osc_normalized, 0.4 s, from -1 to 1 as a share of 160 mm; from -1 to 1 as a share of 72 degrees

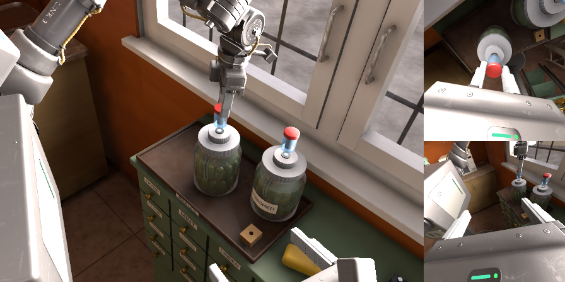R 380 -226 383, -7 94 -32, 100 7 0, 110. L 527 195 270, -8 2 -100, -30 -95 0, 33. Camera 214 -415 803, 31 66 -69, 92 -39 5

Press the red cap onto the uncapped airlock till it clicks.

[0.000, 0.000, 0.000, 0.000, 0.000, 0.000, -1.00, 0.001, 0.000, 0.000, 0.000, 0.000, 0.000, 0.09]
